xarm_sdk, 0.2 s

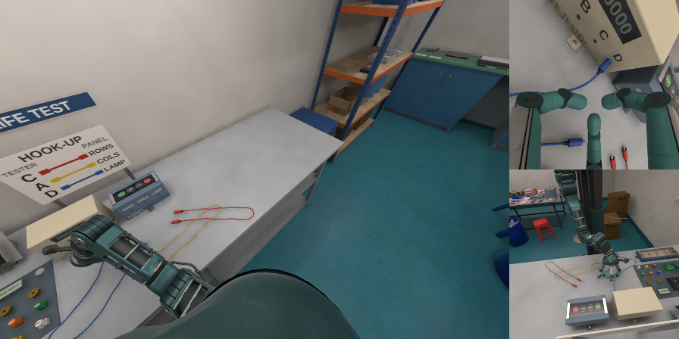R 237 559 74, 43 47 -77, 90 -33 29, 23, tips 0 -20 136, 17 10 136, -17 10 136. Base. Camera 108 15 682, 66 12 -74, 18 -98 0
arm.set_servo_cartesian([237.5, 558.9, 74.3, 159.2, -34.4, 81.7])
arm.set_gripper_position(130)
arm.move_thumb(0.0, -19.6, 136.2)
arm.move_index(17.3, 10.0, 136.4)
arm.move_middle(-16.7, 9.7, 136.4)
base.move(0.0, 0.0, 0.0)

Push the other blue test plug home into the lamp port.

arm.set_servo_cartesian([228.7, 516.6, 59.9, 162.8, -30.2, 71.5])
arm.move_thumb(0.0, -19.8, 137.0)
arm.move_index(17.4, 9.5, 136.4)
arm.move_middle(-16.7, 9.6, 136.2)
